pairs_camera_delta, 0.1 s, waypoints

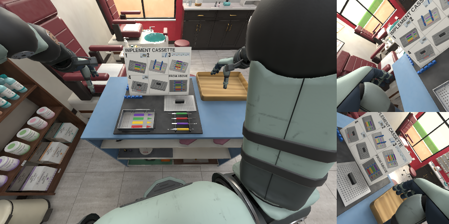R 219 -143 487, 0 59 81, -26 -78 57, 81, tips 13 -10 103, 18 89 104, 3 90 105, -11 90 102. L -287 -116 433, 0 59 81, 26 78 -57, 81, tips 13 10 103, 18 -89 104, 3 -89 105, -11 -90 102. Base. Camera 595, 0 -59 -81

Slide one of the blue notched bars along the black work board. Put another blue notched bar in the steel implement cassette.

R: position x=-2 y=+0 z=+0 rotation rx=+0.1 ry=+0.2 rz=-0.1 | L: position x=-2 y=+0 z=+1 rotation rx=+0.0 ry=+0.2 rz=-0.1 | base forward=+7 left=+32 turn_left=-3.3
